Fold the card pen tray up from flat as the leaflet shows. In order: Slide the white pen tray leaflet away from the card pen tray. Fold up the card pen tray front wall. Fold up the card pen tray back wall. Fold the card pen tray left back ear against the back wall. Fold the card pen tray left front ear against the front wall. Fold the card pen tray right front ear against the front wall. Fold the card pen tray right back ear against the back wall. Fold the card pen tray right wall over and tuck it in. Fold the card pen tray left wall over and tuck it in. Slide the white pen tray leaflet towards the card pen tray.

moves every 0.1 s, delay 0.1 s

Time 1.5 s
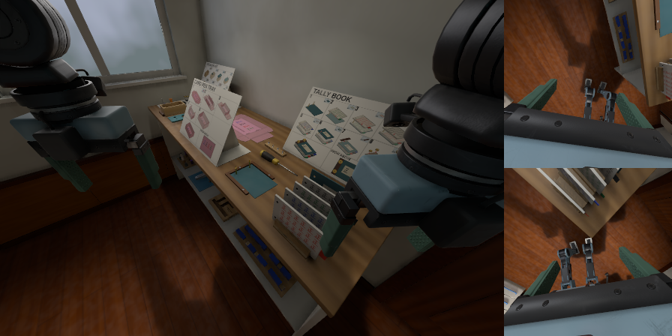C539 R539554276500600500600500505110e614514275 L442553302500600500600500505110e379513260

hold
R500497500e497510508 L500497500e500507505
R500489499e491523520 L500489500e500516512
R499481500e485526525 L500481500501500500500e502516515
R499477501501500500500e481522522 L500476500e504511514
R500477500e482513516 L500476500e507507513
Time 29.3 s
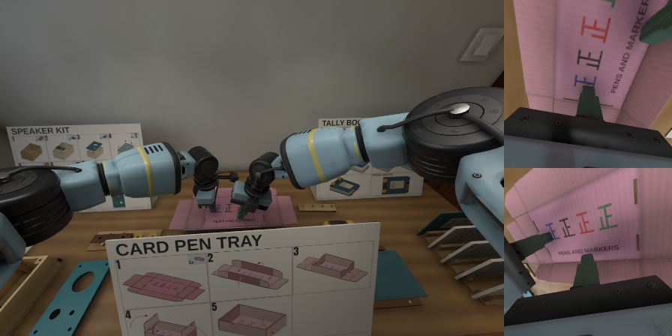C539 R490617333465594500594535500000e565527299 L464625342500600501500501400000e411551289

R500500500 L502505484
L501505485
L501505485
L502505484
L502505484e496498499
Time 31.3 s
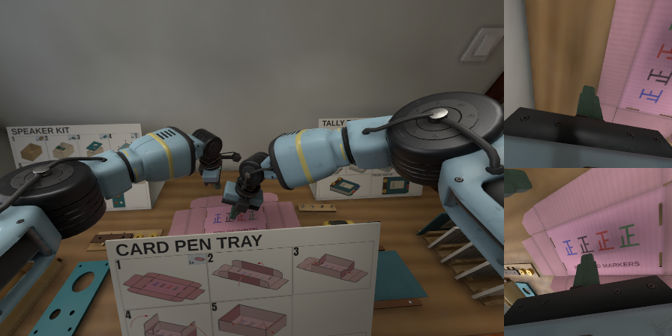C539 R484618333465594500594535500000e560528299 L465618366500599516500516401000e425550293

hold
hold
R502508503500495500500 L495510498501494500500
R504517505500490500500e501519503 L491520496500490500500
R503522504499492500500e497520503 L493522496500492500500
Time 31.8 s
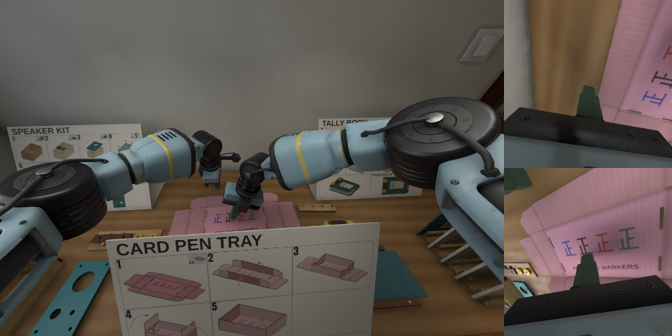C539 R485621334465594498593535507000e561533300 L463622366499599517507517402000e424552292

R500519501e497516502 L498514498
R500512499e497508501 L501507494
Re499504500 L501502491
L500497493499500500500
L499492496e495491500
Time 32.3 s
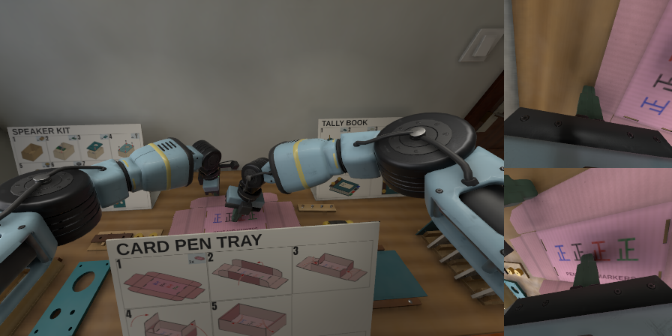C539 R485624335464593497593536509000e560535300 L463625363498598518510518402000e421553292

L500485495
L500483493
L500491500
R500510500500500499500 L499503508
L500513510
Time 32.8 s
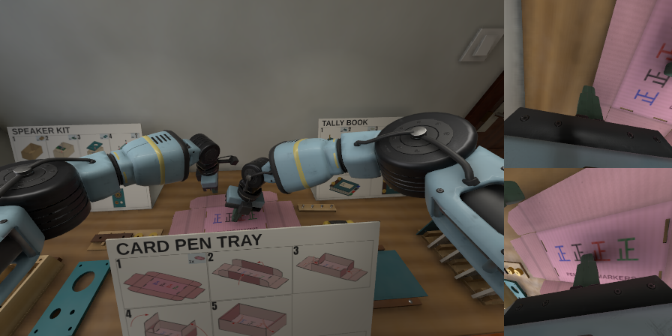C539 R485624335464593497593536509000e560535301 L463621363498598517510518402000e420550292

L500516508
L500511501499500500500
L500503495497500500500
L500494493495500500500
L501488493494500499500
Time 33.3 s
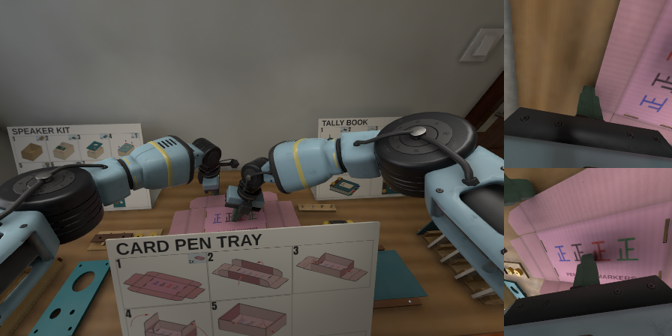C539 R485624335465593497593536509000e560535300 L463624363498599514510514401000e422552293

L501486489492500499500
L501485485491500499500
L502487476491501497500e487490498
L503492468491501495500e477492495
L503502463492501493500
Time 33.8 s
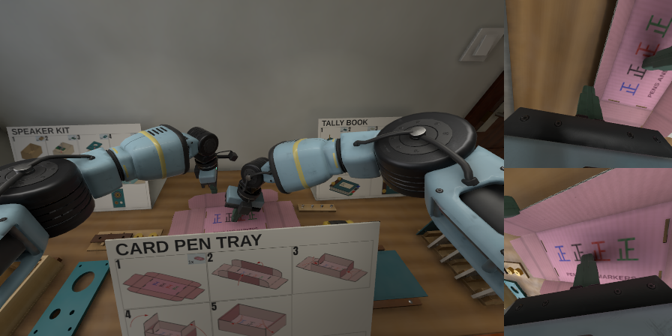C539 R485624335464593497593536509000e560535300 L464615354503600501510501401000e417547292

L502510466493500491500
L501509476495500492500
L501507486497500495500
L500497498
L500487506
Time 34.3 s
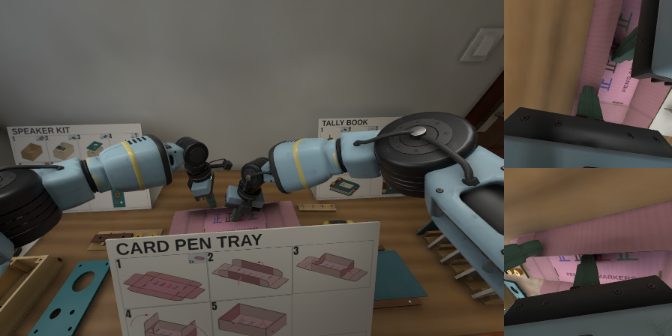C539 R485624335465593497593536509000e560535300 L465617343514599495510494401000e407550289

L500481507
R501509499 L499483503
R501501499 L498490495502500503500e494489498
R504494499500500498500 L496499488504500506500e491489497
R516490498501500494500 L495509484504500508500e492494497
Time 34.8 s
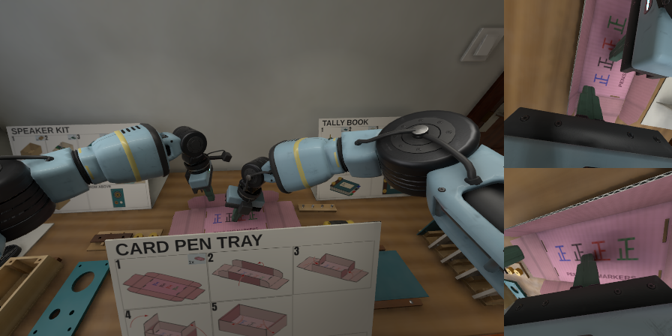C539 R486623334466594496593535509000e560533300 L464611342510599498510497401000e406545288

R529489497501500489500e508480497 L494516485503500508500e495501498
R537492495501500485500e512485497 L494520490501500507500e500504500
R539494495502500484500e514490498 L496519496500500504500
R533496496501500487500e514494498 L499512498
R525496497501500490500e511498499 L499504499
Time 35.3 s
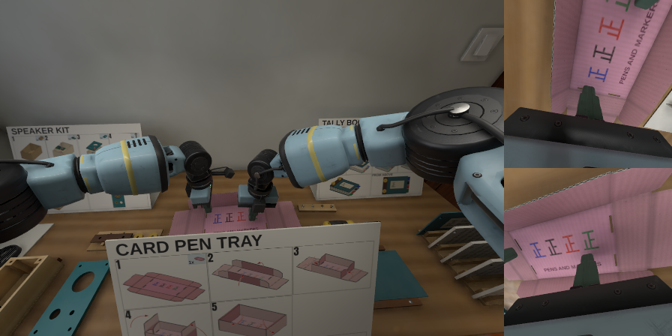C539 R503619332488599499599512510000e567527298 L462619337500600500510500401000e405547287

R514498498500500494500
hold
hold
hold
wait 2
R502507492500504497500 L502507506500504501500
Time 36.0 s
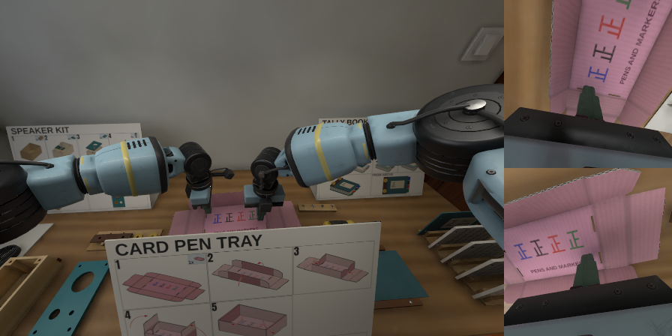C539 R507618331494600499599507510000e568526298 L462619337500600500510500401000e405546287

R504512485501507495500e498500500 L503512513500507501500
R504512483501506495500e501505501 L503513514500507500500
R503509485500505497500 L502509513500505500500
R501505486500503498500 L501505511
R500501488500501499500 L500501512
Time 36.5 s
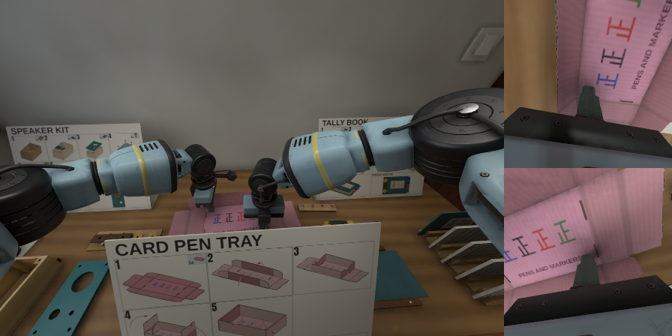C539 R508622324500600500600500500000e567527298 L463624343499600500501500400000e411550289

R501501488 L500501511
R500500491500500500511 L500499509
R497498502 L499492503
R492496514499500500526 L498483497
R489497522 L495476497
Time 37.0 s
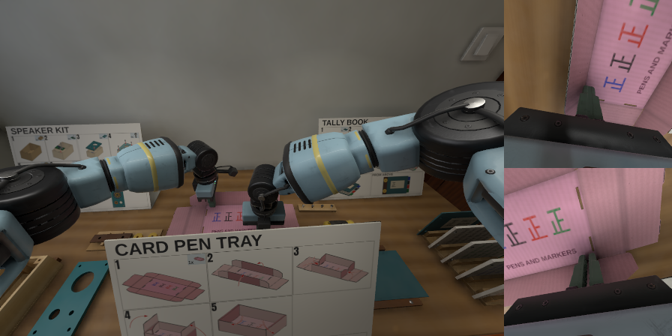C539 R507622322501600500600499500018e566527298 L462621347499600500501500400000e413549290

R488497525500500500521 L492472500e492483498
R489500523 L484474510e495484498
R490503520 L477479519
R494511512 L474490524
R498517505 L475499524
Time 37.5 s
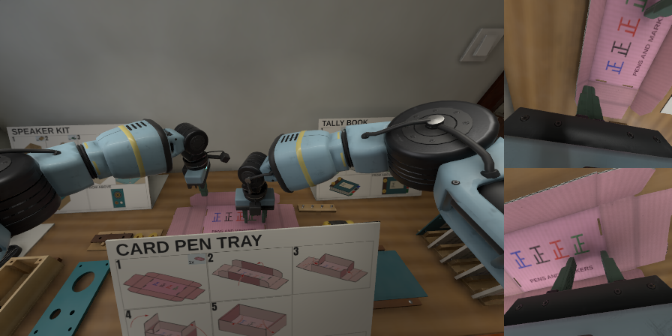C539 R502623334501600499600499500046e560533300 L454609352499600500501500400000e411544290

R500513501 L479502521
R501510500 L484502516
L490503510
hold
hold
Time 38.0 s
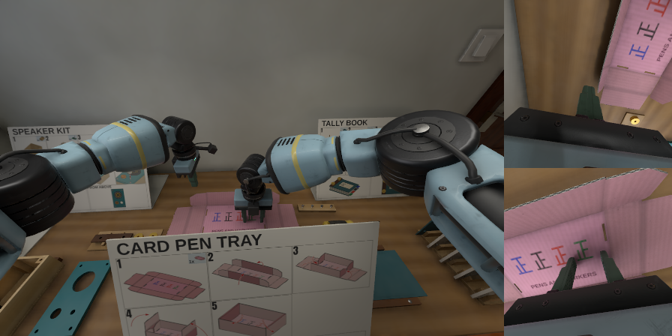C539 R501624334500600500600500500046e560534300 L446610360499600500501500400000e414546291

hold
hold
hold
L500501503
hold
hold
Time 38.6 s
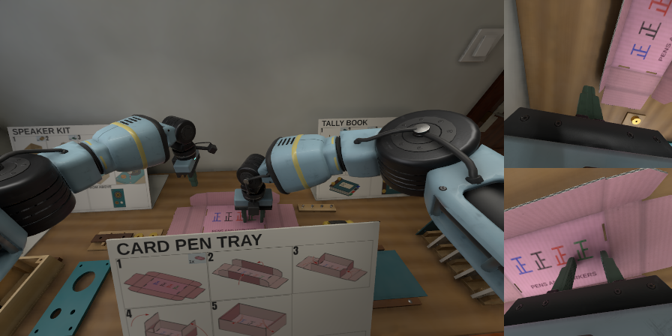C539 R501624334500600500600500500046e559534300 L446610361499600500501500400000e414546291

hold
L497509501
L495518500500498499500
L494522500
L495519498500498500515
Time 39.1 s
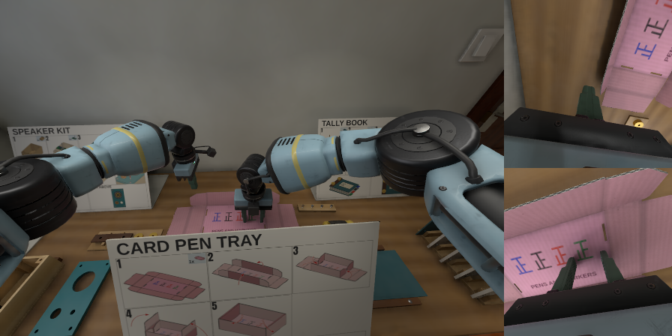C539 R501624334500600500600500500046e560534300 L444616360500600500502500400000e413549291

L497512490
L499505482500499500533e478495493
L502501480
L507501482499500500526
L515501486
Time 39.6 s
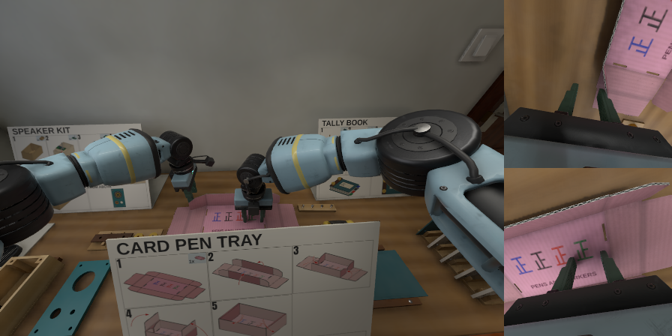C539 R501624334500600500600500500046e560534300 L445618352500600500504500400050e405548288

L522501489
L530501493
L533501498500500500482
L531501501e522499508
L526501503500500500460e521498507
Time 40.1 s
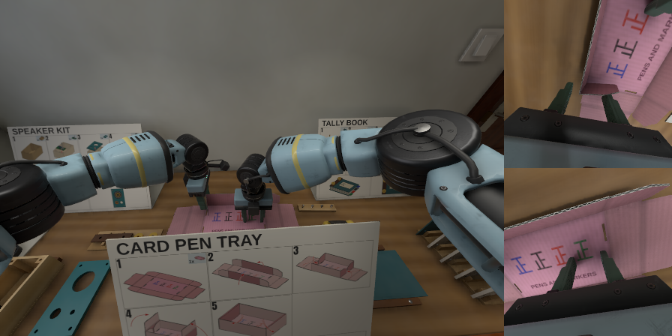C539 R501624334500600500600500500046e559534300 L460618348499600500504500400041e411548290

L519501504
L511501503
L505501502
hold
hold
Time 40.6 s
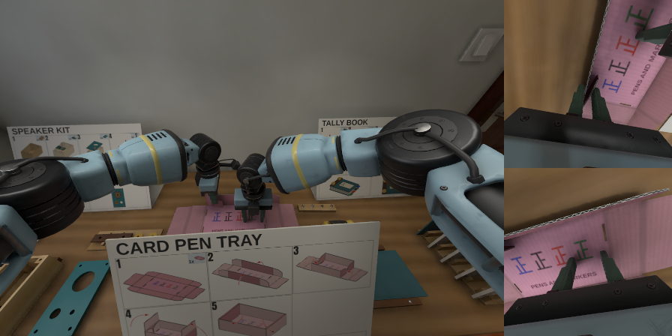C539 R501624334500600500600500500046e560534300 L465618349499600500504500400015e417548292

L500501501500500500492
hold
hold
hold
L499499502500500500511
L499491502
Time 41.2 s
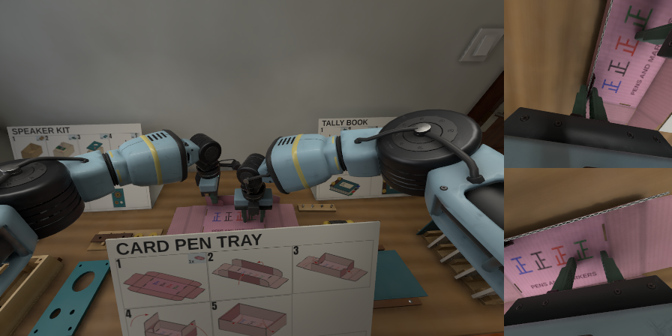C539 R501624334500600500600500500046e560534300 L466618349499600500504500400007e417548292

L498482501
L494480494
L487483484499500500489
L479488473
L475493465500500500490e457489482
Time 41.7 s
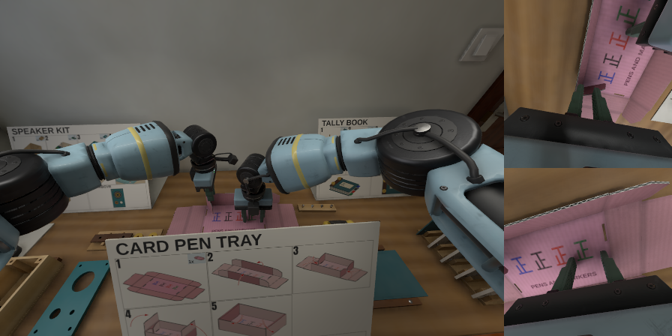C539 R501624334500600500600500500046e559534300 L462610344499600500504500400005e406543288

L475497460e457490479
L478500457e462494479
L482503455e465498478
L485505455e470499479
L487505459
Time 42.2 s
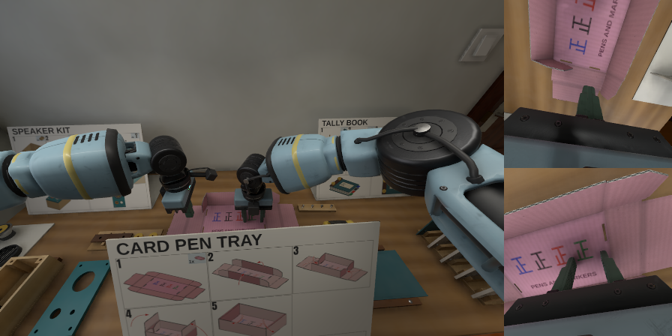C539 R501624334500600500600500500046e560534300 L450608321500600501504501400000e386540277

L489505465
L491505472
L493503479
L496502490
L499501498
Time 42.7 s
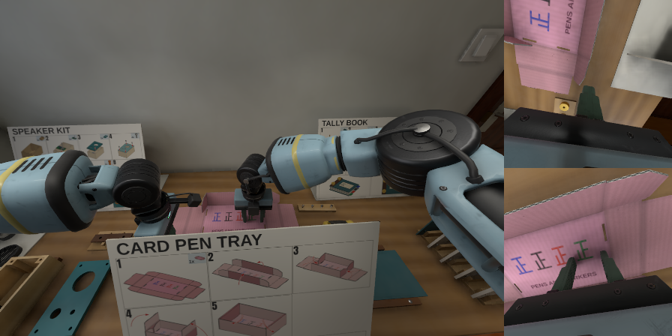C539 R501624334500600500600500500046e560534300 L445610305500600501504501400000e378541270

hold
hold
L500509502
L501517503
L501520503499501500500
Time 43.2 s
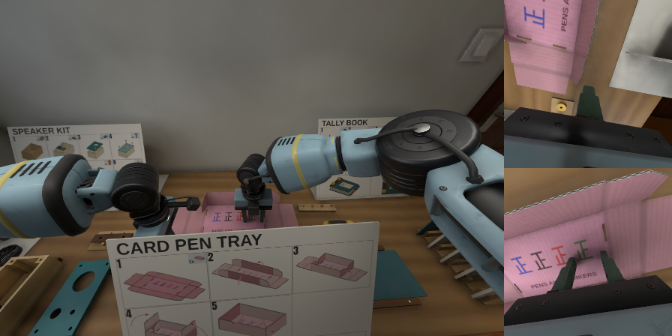C539 R501624334500600500600500500046e560534300 L446613305500600500504500400000e379543271

L501518504500501500514e504505504
L500512512
L499504521500500500534
L501500524
L506501522500500500527
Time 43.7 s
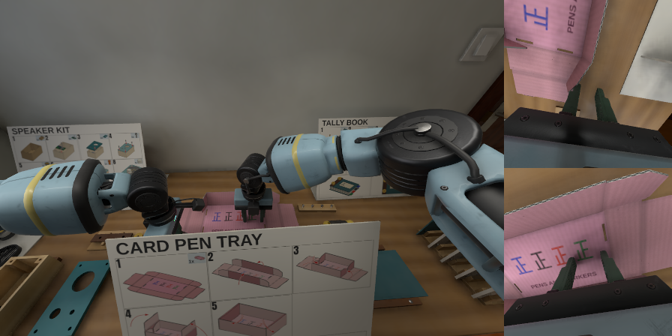C539 R501624334500600500600500500046e560534300 L446618312499600500503500400036e382544274

L514501519
L522501515500500500506
L528501510e524499517
L532501506500500500481e526498517
L531500503
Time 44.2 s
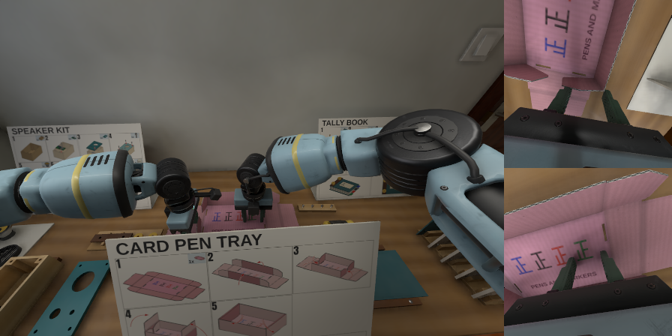C539 R501624334500600500600500500046e560534300 L458618319499600500503500400053e393544282

L527500501500500500462
L519501500
L512501500
L506501501
L502501502500500499500
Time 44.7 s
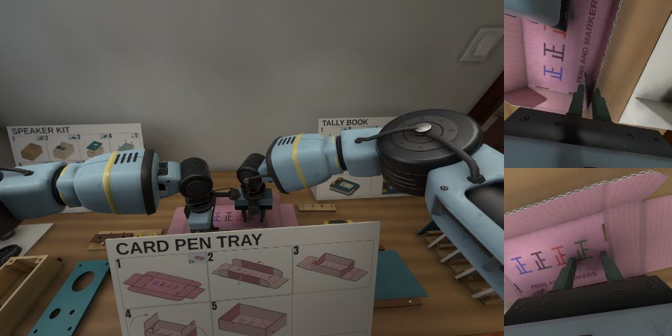C539 R501624334500600500600500500046e560534300 L467618318499600500503500400016e400545286

L500501502500500499497
hold
L499500501500500500495
hold
hold
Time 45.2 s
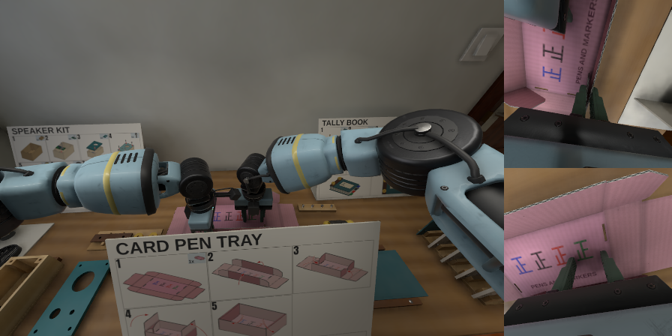C539 R501624335500600500600500500046e560534300 L467618318500600499503499400008e400545286

L500499503501500500513
L500490502
L499480501500500500529
L496480506
L492487512500500500531
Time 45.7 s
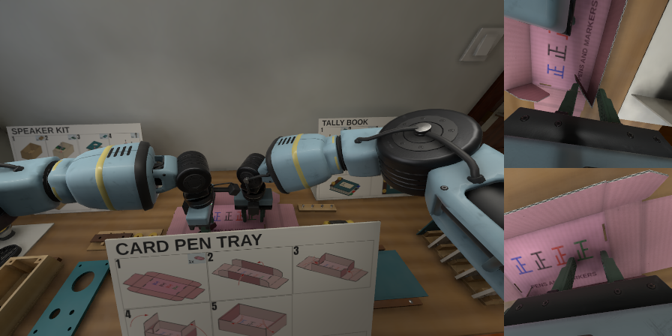C539 R501624335500600500600500500046e560534300 L467611319500600500503500400044e399542285

L490493517
L488496520500500500531e499496499
L488498521e501495500
L488498521500500500530e502497501
L488499520
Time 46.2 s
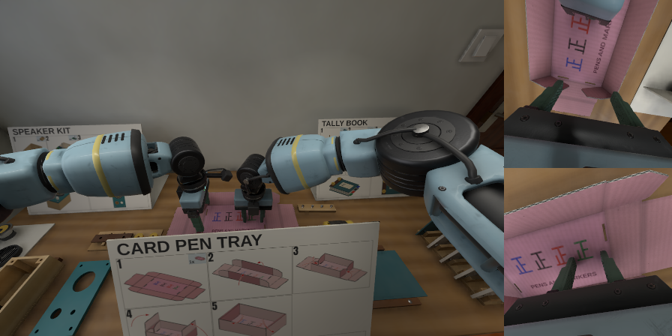C539 R501624335500600500600500500046e559534300 L460609329500600500503500400103e399541285

R501509499 L489500518
R502502499 L494507512
R503492499 L499514505500500500477
R505479499500499500500e506482497 L500512501e501506501
R506467497500498500470 L500509500500500500462
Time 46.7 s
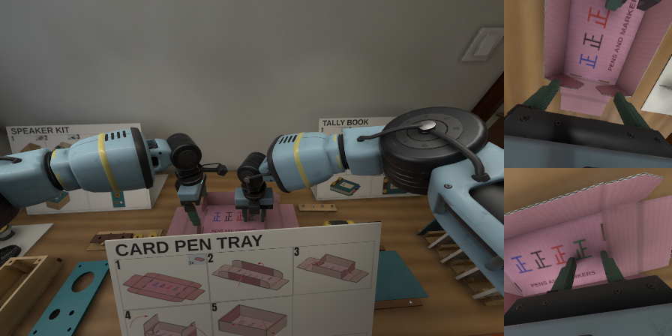C539 R502620334500600500600500500046e561530299 L458611334500600500503500400087e399542285

R512467491 L499510501
R519472484500499500473 L500510502500500500483
R527484475 L500512502
R530495470 L500515501
R529501472
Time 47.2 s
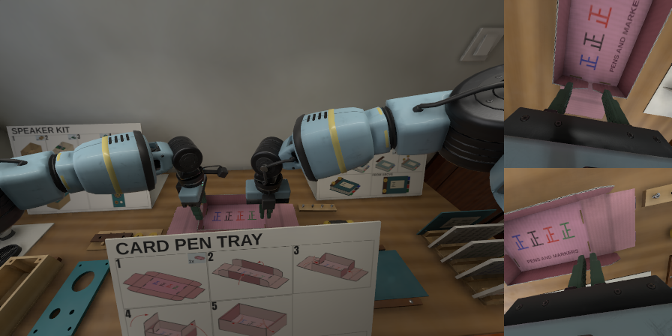C539 R513608324500600501600500502009e575518296 L458613335500600501503501400054e400544286

R525502476499500500491
R519501482
R515501487
R508501494
R502501499
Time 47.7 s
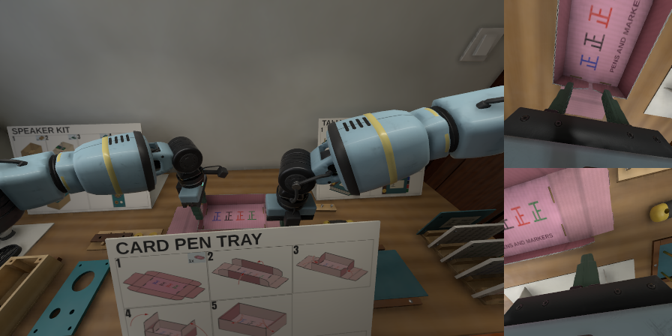C539 R523608314500600500600500502000e585515292 L458613335500600501503501400054e400544286

hold
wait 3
R500502503
R500502504
hold
R499501502 L499515500
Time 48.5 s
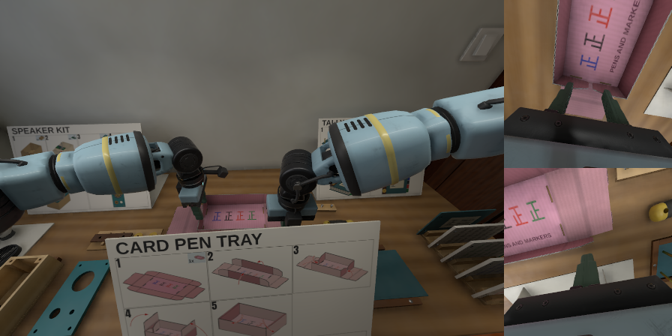C539 R523608314500600500600500502000e585516292 L458613335500600501503501400054e400544286

hold
hold
R499509502
R497519503
R497522510
R498518519
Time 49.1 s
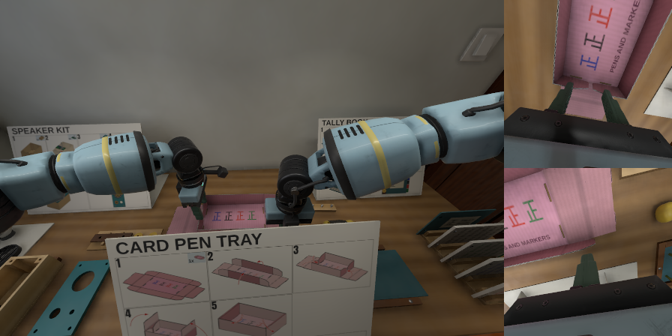C539 R522614316500600500600500502000e583519295 L458613335500600501503501400054e400544286

R494511527
R488505532
R479502528
R472501519
R469501507
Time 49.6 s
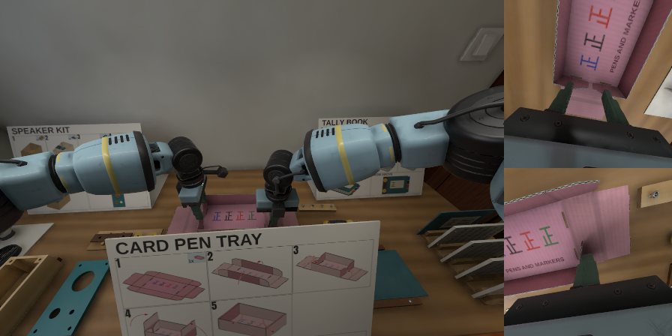C539 R514617328500600500600500502000e574526298 L458613335500600501503501400054e400544286

R470501496e473500503
R475502489
R482501487
R491495492
R498485502
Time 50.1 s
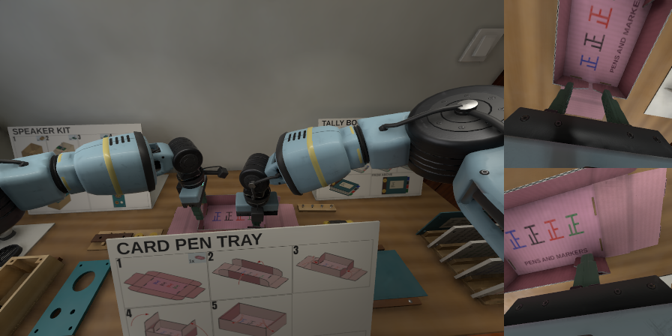C539 R503616324500600500600500502000e565526299 L458613335500600501503501400054e400544286

R505480513
R510481522
R515488532
R519496541
R522501546e501512503
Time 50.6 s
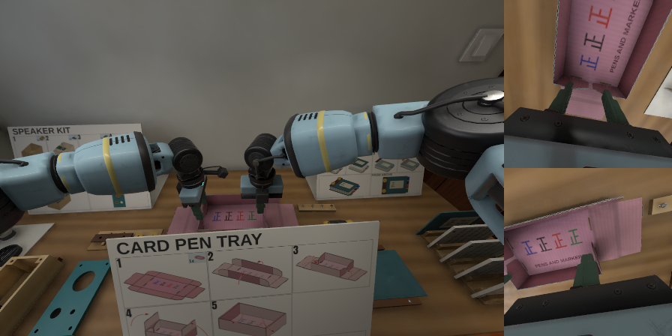C539 R509608336500600500600500502000e569526299 L458613335500600501503501400054e400544286

R523502547
R521502545
R519504541
R514513529
R507524515
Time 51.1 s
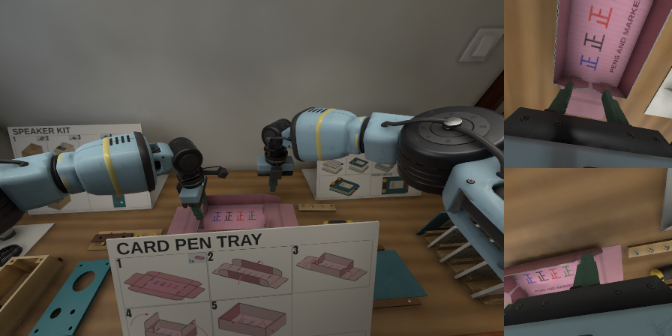C539 R520610357500600499600500502000e566535301 L458614335500600501502501400054e400544286

R503524498
R501516482
R496507474
R489503472e507486498
R479502477e493487499
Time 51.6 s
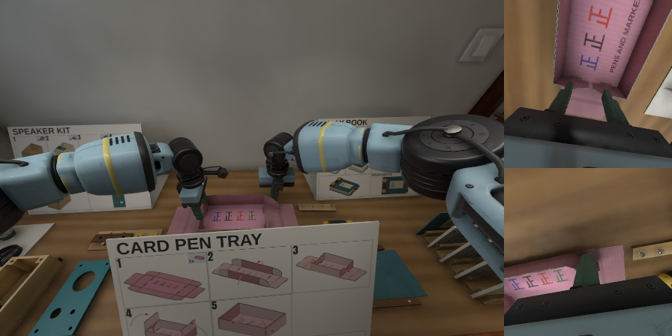C539 R518617348500600500600500502000e570534300 L458614335500600501502501400054e400544286

R472502484e482495501
R469502495e477505502
R471501506
R476502513
R482501516
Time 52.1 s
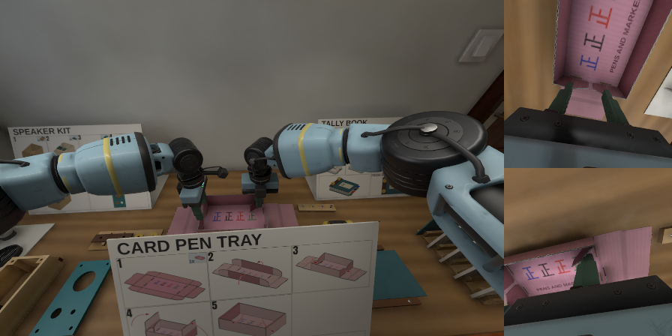C539 R504617346501600500600499502000e558536301 L458614335500600501502501400054e400544286

R491494510
R499485501
R512479495501500499500
R523481491500500498500
R536489488500500496500
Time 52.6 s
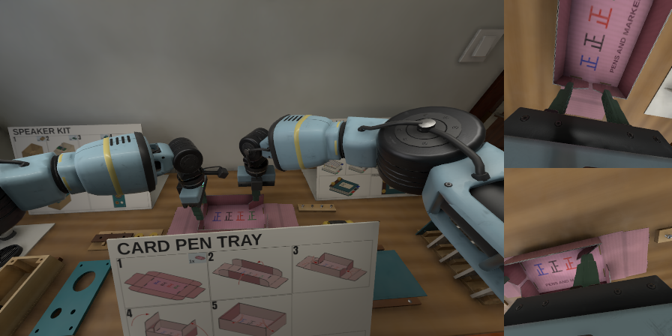C539 R507609346502600501600498502000e562531300 L458614335500600501502501400054e400544286

R546498487500500495500e536480494
R551507488499500494500
R550515490499500493500
R546520493499500493500e529506496
R540521495500500494500e526511497
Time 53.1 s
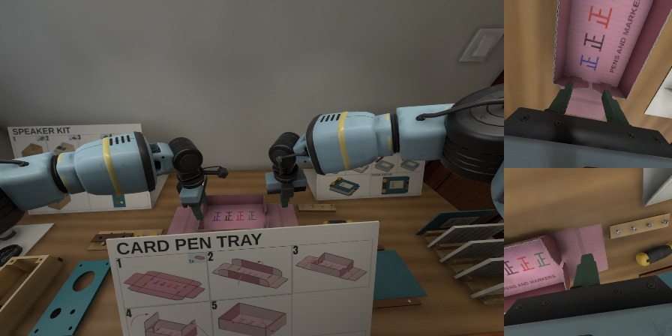C539 R532613339512599501599488502000e580526297 L458614335500600501502501400054e400544286

R532519497500500495500e519511498
R523515498e515509498
R513509500499500498500e508506499
R505504501e503504500
hold
